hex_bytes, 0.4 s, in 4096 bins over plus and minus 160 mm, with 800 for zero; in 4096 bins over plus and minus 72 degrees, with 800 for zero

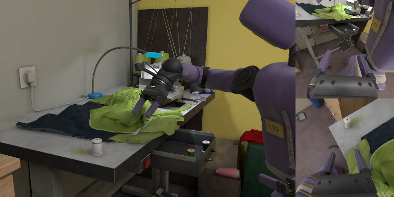R -16 226 828, -54 69 -49, -65 3 76, 50. L 280 293 559, -33 17 93, 94 -5 35, 68. Camera 447, 0 22 98, 100 0 0

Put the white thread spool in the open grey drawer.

9B47CEA286F97A78EE4247FF8007FE800800800000
